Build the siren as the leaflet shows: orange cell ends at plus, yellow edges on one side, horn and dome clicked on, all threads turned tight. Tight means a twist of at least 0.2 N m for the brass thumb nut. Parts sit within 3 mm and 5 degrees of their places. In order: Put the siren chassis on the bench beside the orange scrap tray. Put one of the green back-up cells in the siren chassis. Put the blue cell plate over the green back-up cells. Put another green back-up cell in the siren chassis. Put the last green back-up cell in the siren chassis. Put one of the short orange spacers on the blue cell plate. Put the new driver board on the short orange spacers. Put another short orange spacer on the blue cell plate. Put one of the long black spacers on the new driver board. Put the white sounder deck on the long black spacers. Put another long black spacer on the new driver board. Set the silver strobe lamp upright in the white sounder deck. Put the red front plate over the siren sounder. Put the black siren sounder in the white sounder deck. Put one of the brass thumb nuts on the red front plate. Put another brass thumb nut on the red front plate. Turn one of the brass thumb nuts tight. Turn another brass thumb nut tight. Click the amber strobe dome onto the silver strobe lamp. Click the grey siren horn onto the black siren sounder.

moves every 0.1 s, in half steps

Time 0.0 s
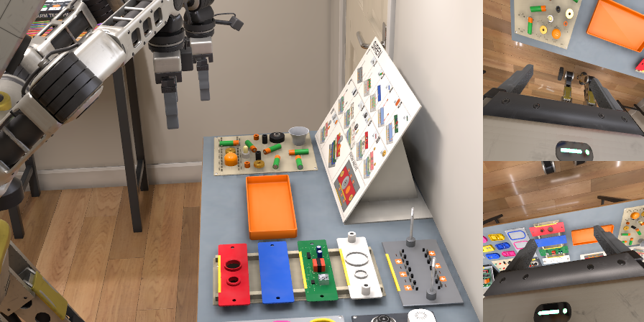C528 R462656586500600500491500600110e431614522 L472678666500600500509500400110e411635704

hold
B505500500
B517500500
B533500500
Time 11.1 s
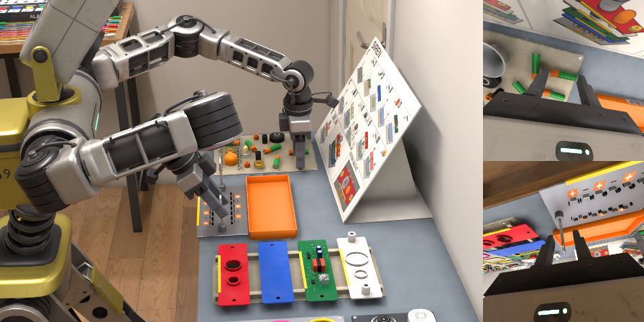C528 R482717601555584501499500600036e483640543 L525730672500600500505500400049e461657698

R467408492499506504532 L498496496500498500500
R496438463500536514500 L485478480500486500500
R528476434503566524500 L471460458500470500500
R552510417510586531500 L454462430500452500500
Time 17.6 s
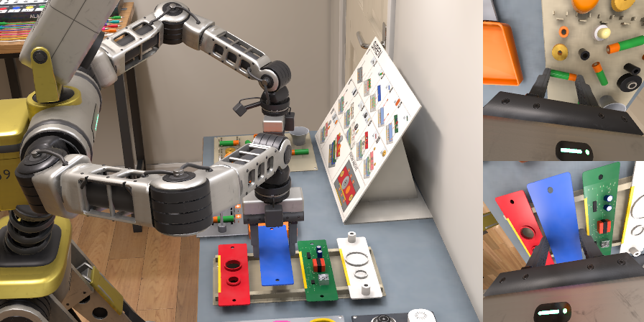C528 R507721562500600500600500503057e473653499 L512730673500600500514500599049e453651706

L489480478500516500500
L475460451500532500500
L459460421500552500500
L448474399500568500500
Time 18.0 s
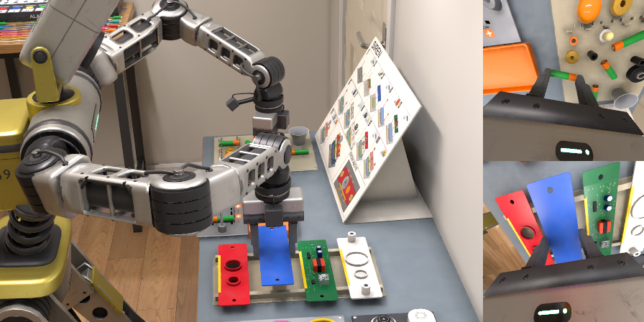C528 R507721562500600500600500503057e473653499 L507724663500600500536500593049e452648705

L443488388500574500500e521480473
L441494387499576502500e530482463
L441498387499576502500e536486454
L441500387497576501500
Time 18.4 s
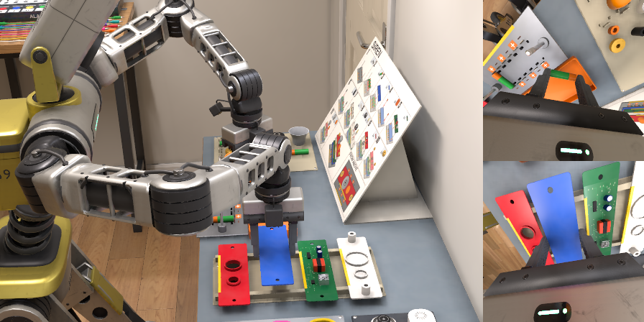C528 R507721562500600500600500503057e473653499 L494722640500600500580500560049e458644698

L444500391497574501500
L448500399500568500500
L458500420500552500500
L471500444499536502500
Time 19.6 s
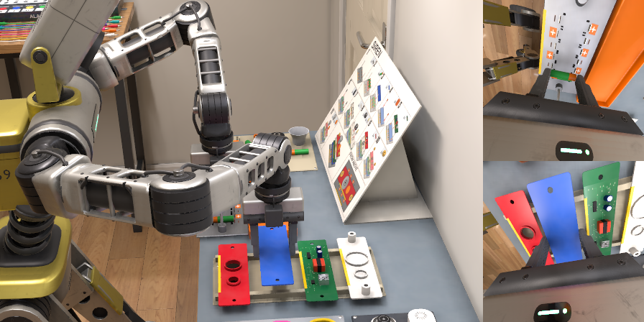C528 R507721562500600500600500503057e473653499 L480722614500600500600500503049e468644681

L501514503
L501528503
L500532500
L501528498e507508490
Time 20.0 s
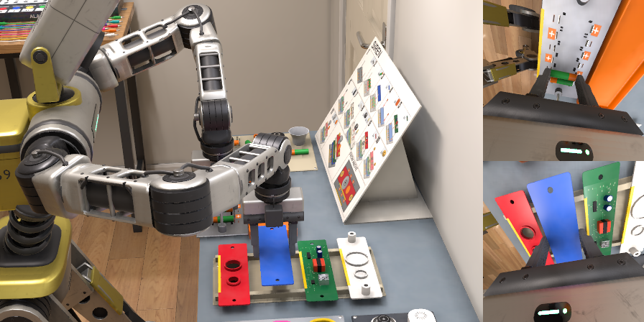C528 R507721562500600500600500503057e473653499 L480727614500600500600500503049e469646681

L500518500
L500508500
L500502500
hold
hold
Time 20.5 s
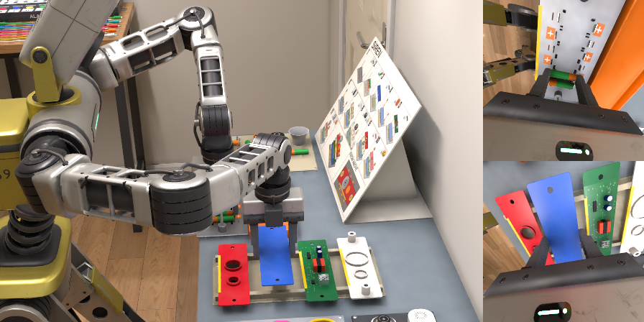C528 R507721562500600500600500503057e473653499 L480729614500600500600500503049e469646680

L500500500500500500510
L500500500500500500508
hold
hold
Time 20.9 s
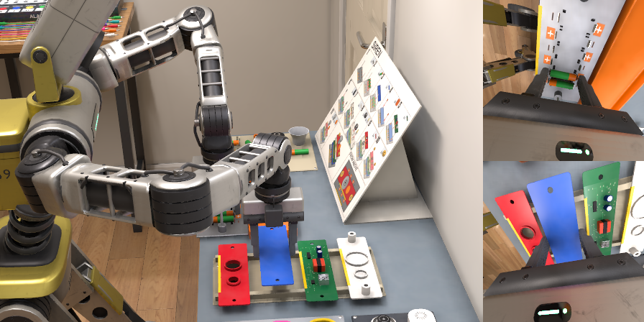C528 R507721562500600500600500503057e473653499 L480729614500600500600500503057e469646680

L500492500
L500474500
L514468522
L538480562
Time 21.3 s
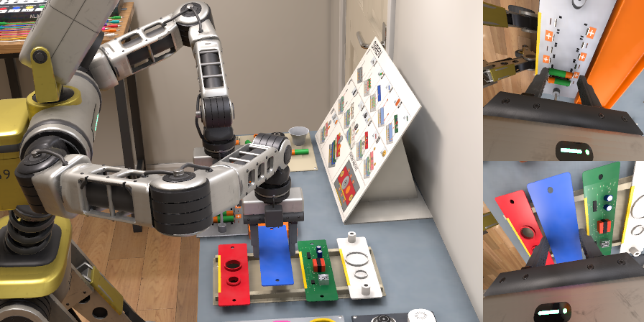C528 R507721562500600500600500503057e473653499 L483724617500600500600500503057e468645682

L558494593500498500500
L564498604
L566496606
L566496606
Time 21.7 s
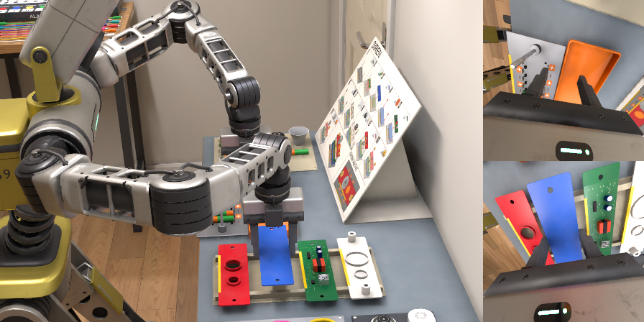C528 R507721562500600500600500503057e473653499 L497723639500600499600500504057e460647696

L566496606e470506537
L564496604
L565494603
L567496604500498500500
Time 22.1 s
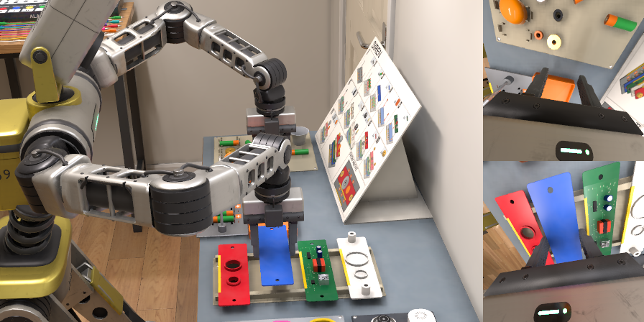C528 R507721562500600500600500503057e473653499 L511723662500600499600500504057e455649703

L565496603
L562498598
L552498584
L537498559503500499500
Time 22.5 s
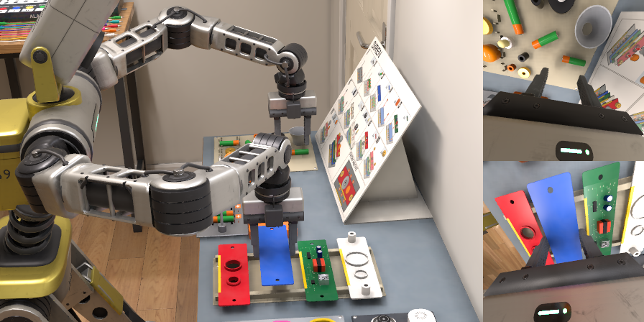C528 R507721562500600500600500503057e473653499 L523722681499600499600501505057e456653704

L524498536
L515498520
L508500510
L502500504
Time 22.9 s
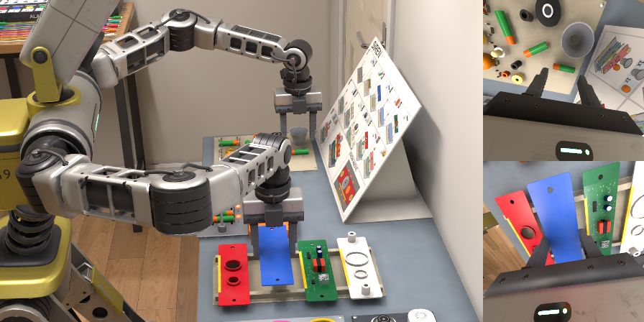C528 R507721562500600500600500503057e473653499 L526722685500600500600500505057e457654702

hold
hold
L502520501
L502540501
L500540500
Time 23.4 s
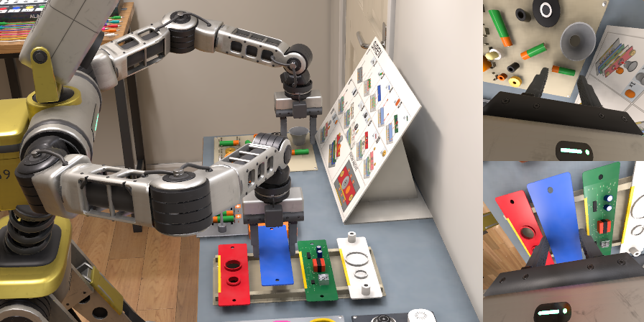C528 R507721562500600500600500503057e473653499 L526726685500600500600500505057e458656702

L500526500
L500514500
L500506500500500500485
hold
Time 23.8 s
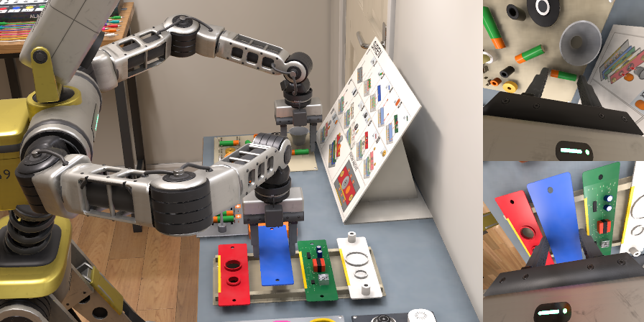C528 R507721562500600500600500503057e473653499 L526730685500600500600500505049e458658702

L500500500
hold
L498498496
L484484477e492478504
L468468454e486468510
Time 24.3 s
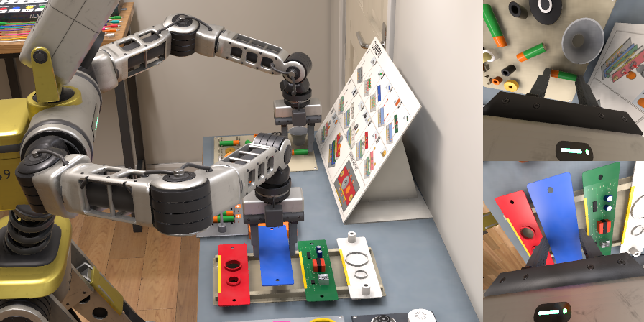C528 R507721562500600500600500503057e473653499 L525729683500600500600500505049e457656702

L449470426
L436482405
L430490397
L429492395499502502500
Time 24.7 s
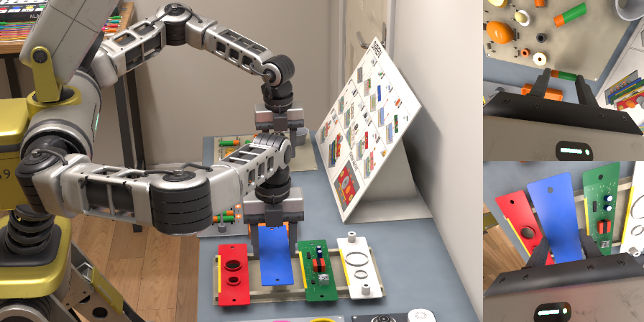C528 R507721562500600500600500503057e473653499 L512724665500600500600500505049e454651704

L430492397
L431494395e516478477
L430494394e523476467
L429496395e528478459
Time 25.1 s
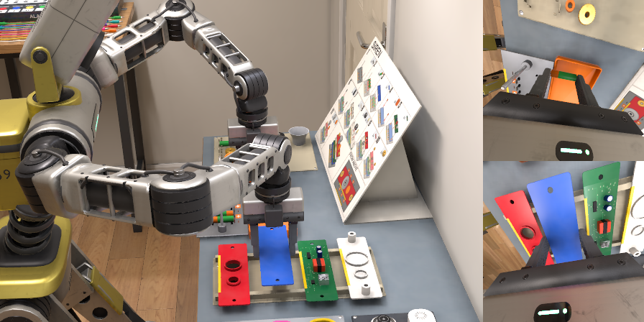C528 R507721562500600500600500503057e473653499 L497722643500600500600500504049e457646699

L432496400
L437496408500502500500
L450498427
L467498449
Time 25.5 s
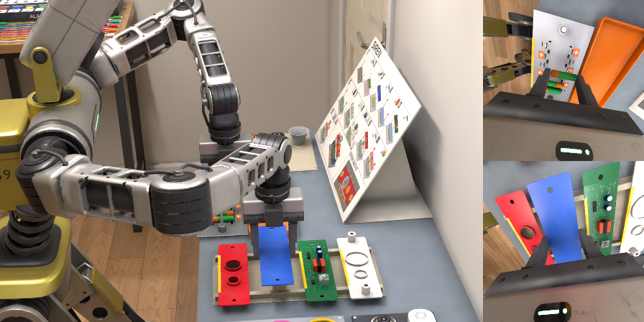C528 R507721562500600500600500503057e473653499 L483722624500600501600500503049e464643689

L480500469497500501500
L489500485
L495500494
L499500497
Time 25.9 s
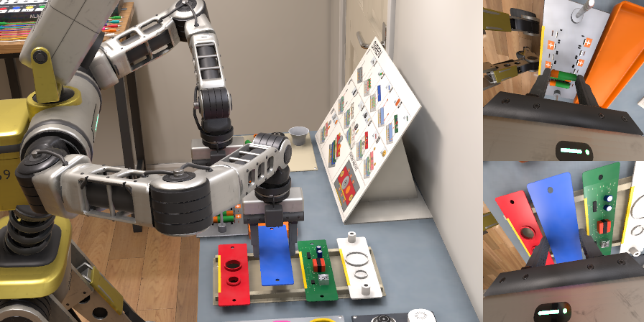C528 R507721562500600500600500503057e473653499 L480722620500600500600500503049e465643686

hold
hold
L499516502
L499530502
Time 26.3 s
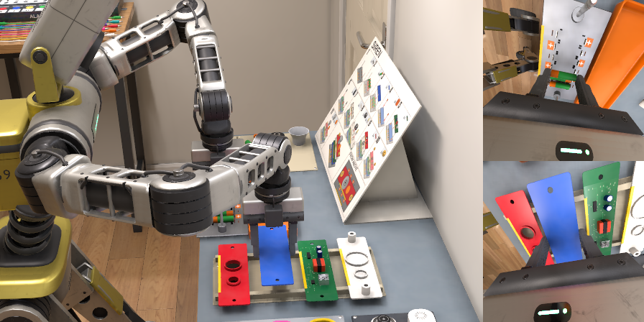C528 R507721562500600500600500503057e473653499 L480724620500600500600500503049e466644686

L499534502
L502528501
L500518500
L500508500
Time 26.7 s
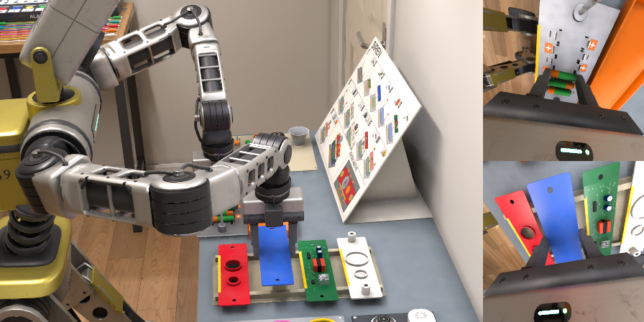C528 R507721562500600500600500503057e473653499 L480729620500600499600500503049e467647685

hold
hold
L500502500500500500510
L500502500500500500508
hold
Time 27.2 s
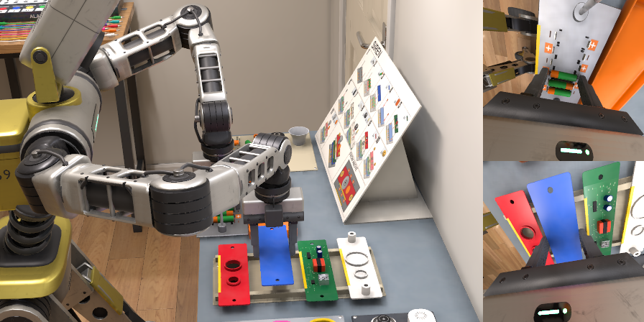C528 R507721562500600500600500503057e473653499 L480729620500600499600500503059e467647685

hold
L500490500
L500472500
L516468518500512500500
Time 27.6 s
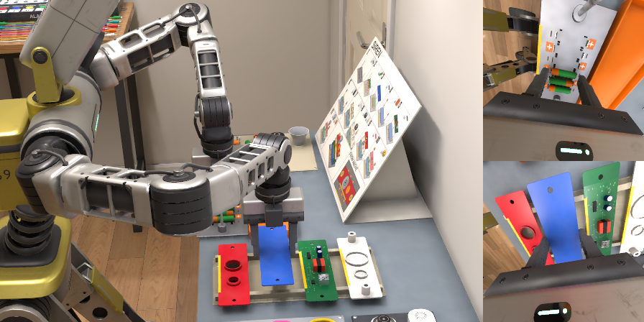C528 R507721562500600500600500503057e473653499 L480726620500600499600500502057e466646686

L546478553500532500500
L566490584500546500500e467508555
L566496598500550500500e464506553
L550494607500554500500e456508557
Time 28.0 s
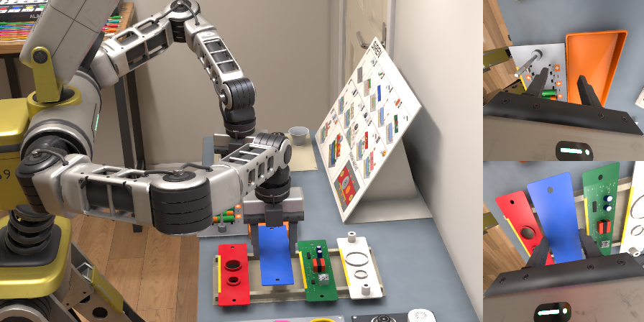C528 R507721562500600500600500503057e473653499 L493723637500600499595500470057e460646696

L529492614501554498500
L511494619501554498500
L502494620501554498500
L501494619502554501500
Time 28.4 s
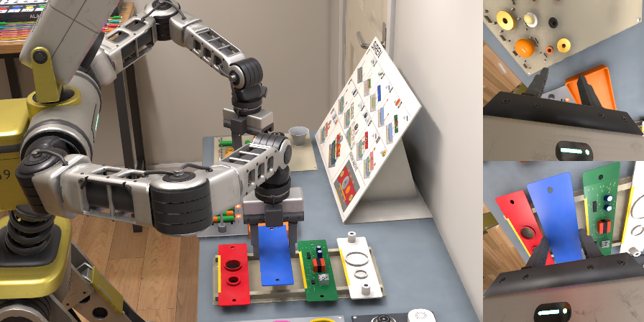C528 R507721562500600500600500503057e473653499 L496722663500600499576499436057e447650710

L501496619502552501500
L500498616500550500500e438510538
L498498613501550498500
L499500594501542498500
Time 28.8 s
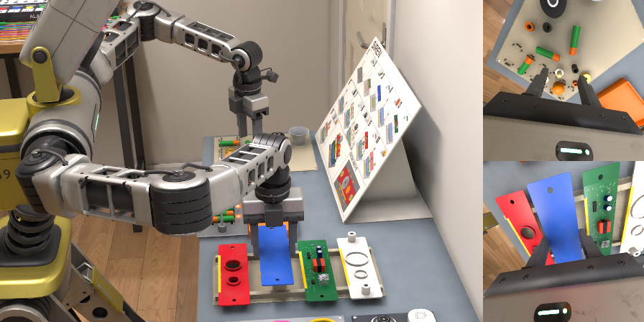C528 R507721562500600500600500503057e473653499 L496721687500600499549499413057e434653719

L500502568502530501500
L501502542502520501500
L500500522502512501500
L499500512
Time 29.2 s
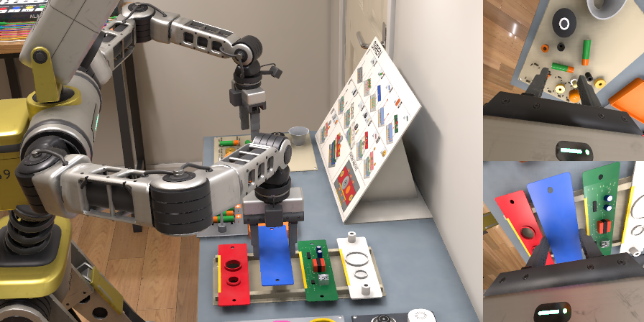C528 R507721562500600500600500503057e473653499 L496722695500600500537500407057e430655721

L499500504500502500500
hold
hold
hold
hold
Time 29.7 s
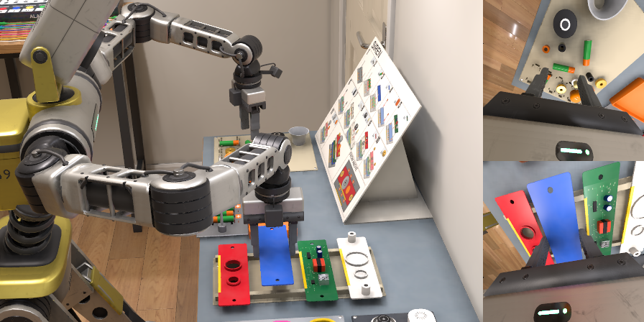C528 R507721562500600500600500503057e473653499 L496722696500600500536500407057e430655721

L501522498
L501542498
L500542500
L500526500
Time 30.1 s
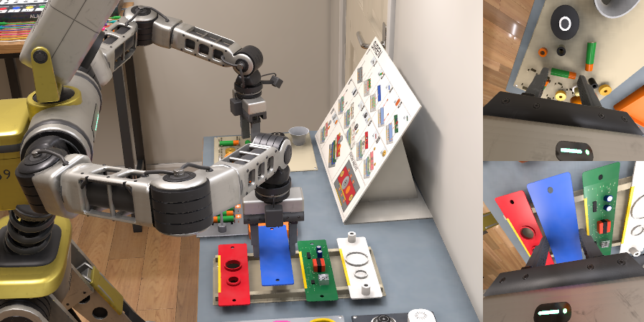C528 R507721562500600500600500503057e473653499 L496729696499600500536500407057e431657721

L501512498
L501506498500500500485
L500502500
hold
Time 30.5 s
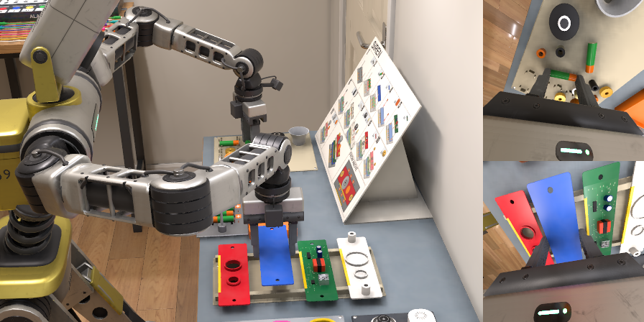C528 R507721562500600500600500503057e473653499 L496730696500600500536500407049e432657721

hold
L500494500
L501462498500498500500
L500430486501494498500
L501438442500474500500e514472490
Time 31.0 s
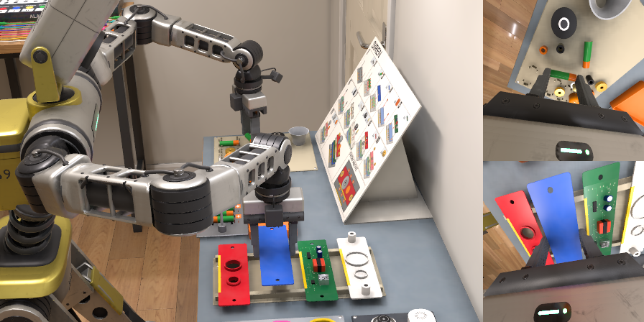C528 R507721562500600500600500503057e473653499 L497722694500600500538500408049e431655721

L500468398500454500500e539470478
L502490373500444500500e559476467
L501500367500440500500e567478459
L501506367499440502500e573480450
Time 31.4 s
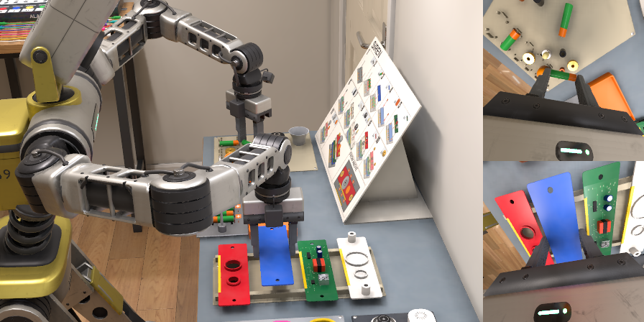C528 R507721562500600500600500503057e473653499 L496718670500600501570500428049e441650714

L500508369497440501500e574480442
L497508370498438499500
L489508371498438499500
L461508384498440499500
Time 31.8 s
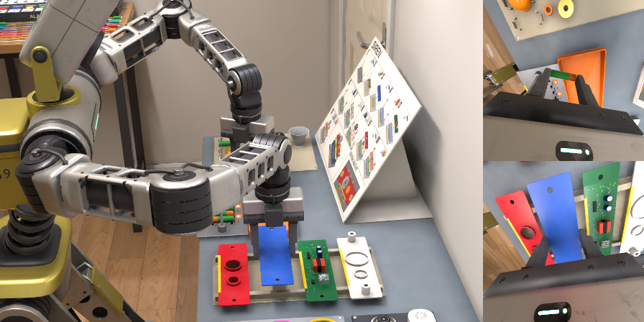C528 R507721562500600500600500503057e473653499 L495720642500600500594500465049e457646700

L435508404500442500500
L434506433500454500500e520482463
L450506456499466502500e513484475
L469504474497480501500
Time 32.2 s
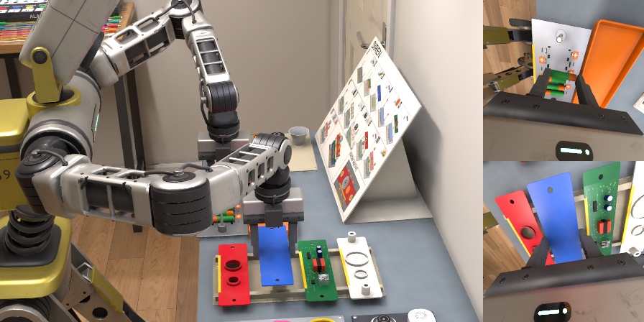C528 R507721562500600500600500503057e473653499 L482722626500600500600500498049e462643691

L483502486500490500500
L495500494500494500500
L498500499500498500500
hold
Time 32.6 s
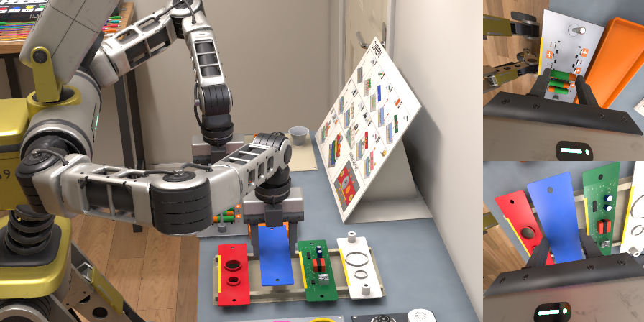C528 R507721562500600500600500503057e473653499 L480722624500600500600500503049e463642690

hold
L500514500
L500528500
L499534502
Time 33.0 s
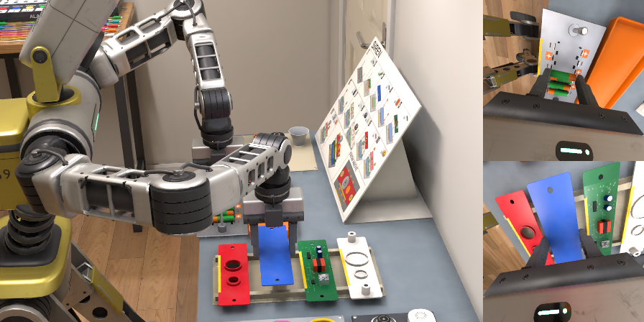C528 R507721562500600500600500503057e473653499 L480725625500600500600500503049e464644690

L499528502
L500518500
hold
L500502500
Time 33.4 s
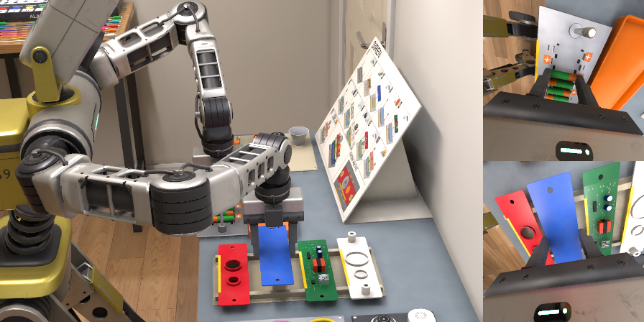C528 R507721562500600500600500503057e473653499 L480729625500600500600500503049e465646689

hold
hold
L500500500500500500510
L500500500500502500508
hold
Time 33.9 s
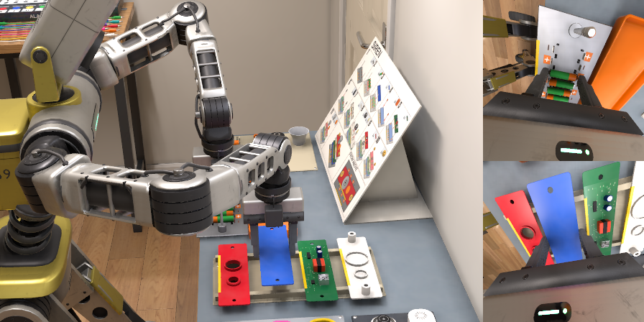C528 R507721562500600500600500503057e473653499 L480729625500600500600500502057e465646689

L500500500500500500500
L500490500
L500474500
L521470519500494500500
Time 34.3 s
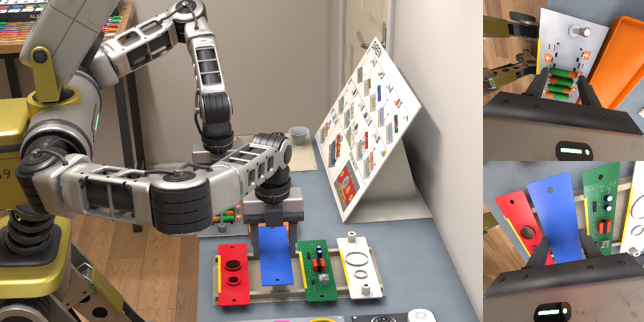C528 R507721562500600500600500503057e473653499 L480726625500600500600500503057e464645690

L558480550500482500500
L581492580500472500500
L579496597500468500500e468506543
L561496609500466500500e461504546
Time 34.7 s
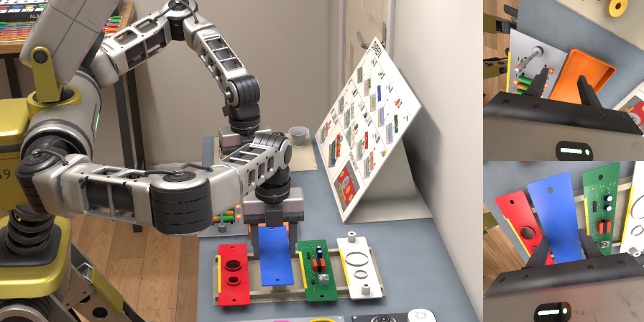C528 R507721562500600500600500503057e473653499 L496724642500600500597500523057e459646698

L545494618500468500500
L535496623500468500500
L532496626501468498500
L530496622501468498500
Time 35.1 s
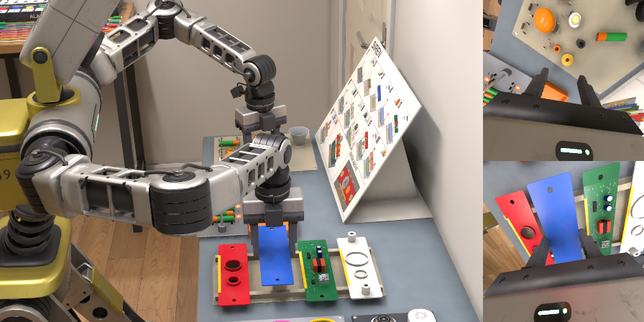C528 R507721562500600500600500503057e473653499 L504723668500600499589500546057e449648709

L530494620502470501500
L524496603502474501500e480504515
L519498576501482498500
L513498548501488498500
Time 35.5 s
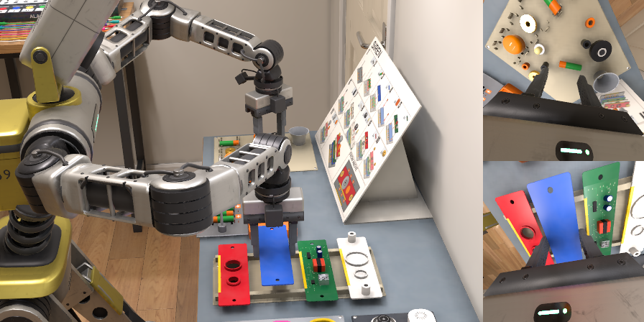C528 R507721562500600500600500503057e473653499 L509722688500600499580500560057e444650713

L508498527502492501500
L504500515
hold
hold
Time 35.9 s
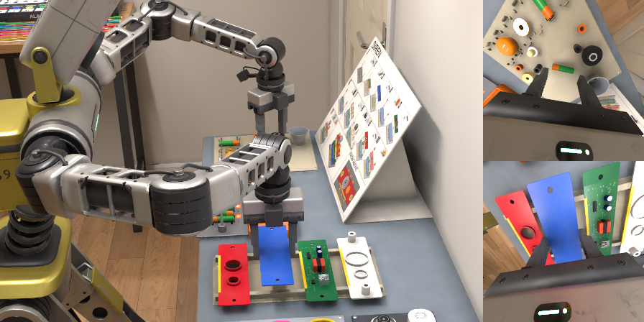C528 R507721562500600500600500503057e473653499 L510722691499600500578501562057e444650713

hold
hold
L499508497
L499518497500502500500
L499528497
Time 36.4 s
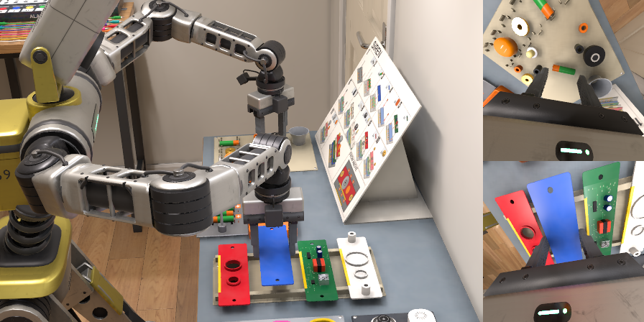C528 R507721562500600500600500503057e473653499 L510724690499600500579501561057e444651713

L500532500
L500526500
L500518500
L500510500
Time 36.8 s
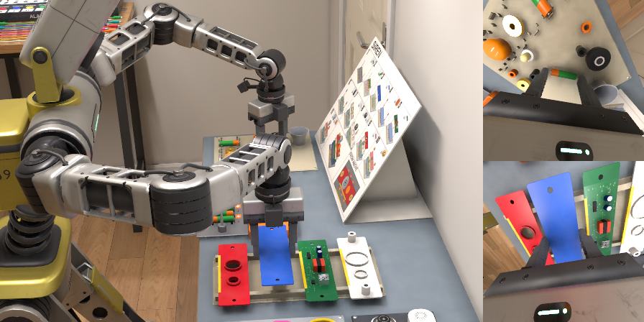C528 R507721562500600500600500503057e473653499 L510729690499600500579501561057e445653713

L500506500498500499485
hold
L498500499500500500500
hold
